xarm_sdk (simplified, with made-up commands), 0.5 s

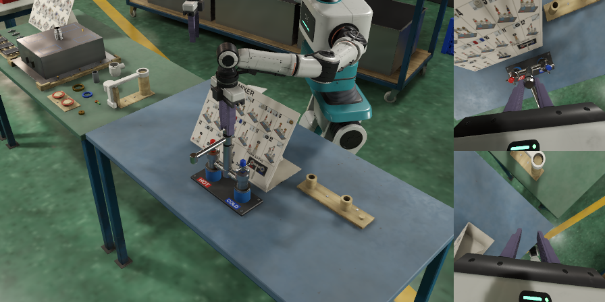R 580 -185 279, 0 0 -100, -36 -93 0, 42. L 524 492 262, 0 0 -100, -40 91 0, 29. Base. Camera 687 1789 1168, -10 -79 -61, -99 13 0
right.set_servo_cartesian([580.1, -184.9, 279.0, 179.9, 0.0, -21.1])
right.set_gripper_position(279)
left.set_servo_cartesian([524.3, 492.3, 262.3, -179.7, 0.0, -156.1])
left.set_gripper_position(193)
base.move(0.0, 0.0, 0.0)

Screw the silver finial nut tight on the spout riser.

right.set_servo_cartesian([579.9, -184.9, 279.2, 179.9, 0.0, -21.1])
left.set_servo_cartesian([523.5, 493.3, 262.3, -180.2, 0.1, -223.6])
left.set_gripper_position(121)
base.move(-0.1, 0.0, 0.0)
